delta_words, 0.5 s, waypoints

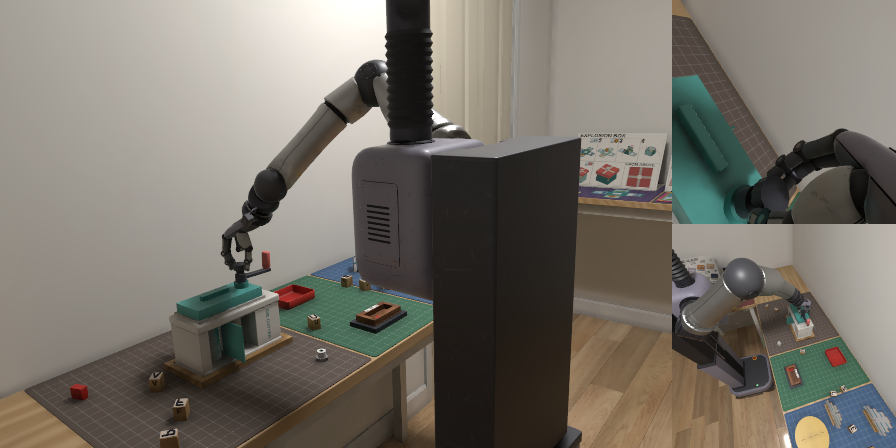R -231 356 1146, 1 100 0, -87 1 50, 23, tips 14 20 105, 20 56 105, 5 55 105, -9 34 49. Base. Camera 552, -1 23 97, 100 5 0

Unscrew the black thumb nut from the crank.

R up 2 away 1 ccw 26 close 15t501515496i499493498m500492497r500502498 B500500500
